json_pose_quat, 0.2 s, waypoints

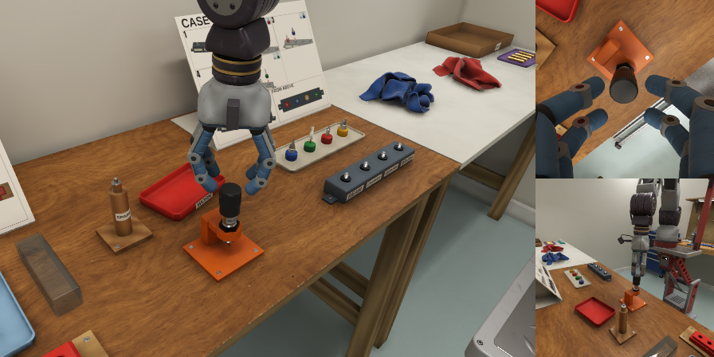R 642 193 163, 1 1 -100, -69 -73 -1, 38, tips 18 -26 147, 18 27 147, -18 27 147, -18 -26 147. Camera 272 513 500, 56 -60 -57, -69 -72 8
{"arm": {"position": [0.642, 0.193, 0.163], "rotation": [0.004, -0.929, 0.370, -0.001], "gripper": 0.038, "thumb": [0.018, -0.026, 0.147], "index": [0.018, 0.027, 0.147], "middle": [-0.018, 0.027, 0.147], "ring": [-0.018, -0.026, 0.147]}}

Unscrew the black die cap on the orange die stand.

{"arm": {"position": [0.644, 0.193, 0.151], "rotation": [0.004, -0.898, 0.439, -0.002], "gripper": 0.027, "thumb": [0.018, -0.020, 0.147], "index": [0.018, 0.021, 0.147], "middle": [-0.018, 0.021, 0.147], "ring": [-0.018, -0.020, 0.147]}}
